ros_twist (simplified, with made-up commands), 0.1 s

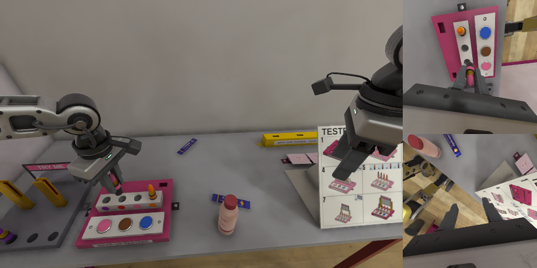R 320 -310 253, 0 0 -100, 79 -62 0, 56. L 414 180 133, 0 0 -100, -92 39 0, 19. Base. Camera 126 -10 494, 79 -9 -60, -12 -99 0

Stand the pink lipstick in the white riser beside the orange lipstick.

right_twist: {linear: {x: 0.000, y: 0.000, z: 0.000}, angular: {x: 0.00, y: 0.00, z: 0.00}}
right_gripper: {position: 0.056}
left_twist: {linear: {x: 0.035, y: -0.125, z: -0.085}, angular: {x: 0.00, y: 0.00, z: 0.00}}
left_gripper: {position: 0.016}
cmd_vel: {linear: {x: 0.000, y: 0.000}, angular: {z: 0.00}}
